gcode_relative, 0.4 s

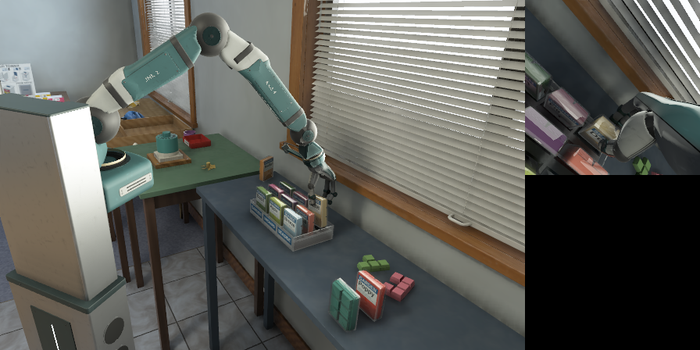R 436 -464 112, -25 5 -97, 76 -61 -23, 19, tips 15 29 124, 21 64 126, 4 64 125. Base. Camera -582 -727 643, 84 37 -39, 41 -91 2

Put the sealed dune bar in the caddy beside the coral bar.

G91 G1 X-0.2 Y0.1 Z-20.2 A0.0 B0.0 C0.0 S4.6
M100 (thumb) -0.6 -3.2 1.5
M100 (index) 0.4 2.1 1.0
M100 (middle) -0.1 1.8 1.6
